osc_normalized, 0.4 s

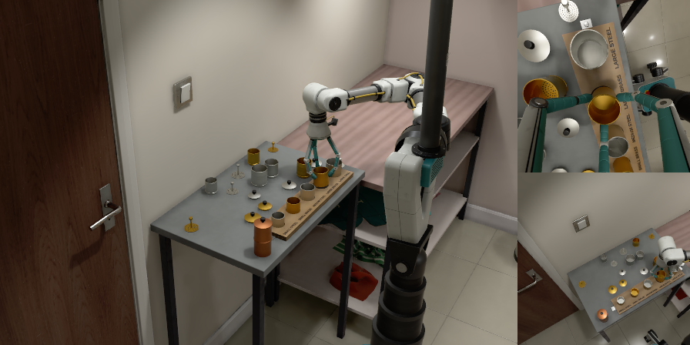R 425 -293 64, -11 1 -99, -67 74 8, 48, tips 0 -29 198, 27 16 199, -26 16 199. Base. Camera -366 1523 1223, 43 -75 -51, -87 -50 0

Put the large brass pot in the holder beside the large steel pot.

[0.019, -0.001, -0.053, -0.002, -0.008, 0.000, 0.62, 0.000, -0.006, 0.000, 0.006, 0.000, 0.000, -0.006, 0.006, 0.006, 0.000, 0.000, 0.000]
